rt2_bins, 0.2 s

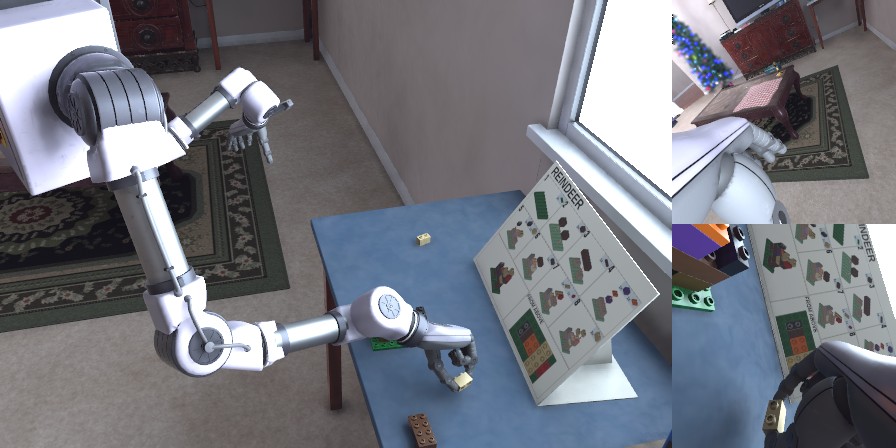R 434 -561 784, 5 -56 -83, 99 -10 13, 15, tips 13 24 124, 22 65 125, 5 44 66, -12 41 58, -27 38 53. L 520 273 865, 12 1 -99, 4 -100 0, 96, tips 15 12 123, 26 -105 124, 5 -106 125, -16 -106 122, -40 -102 103. Base. Camera -181 -999 1664, 49 64 -59, 79 -61 -2

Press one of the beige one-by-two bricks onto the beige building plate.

0 128 130 129 167 130 120 255 129 129 127 128 127 127 128 128 127 128 128 128 128 129 127 128 128 128 128 128 128 0 128 128 128 128 128 128 128 128 128 128 128 128 128 128 128 128 128 128
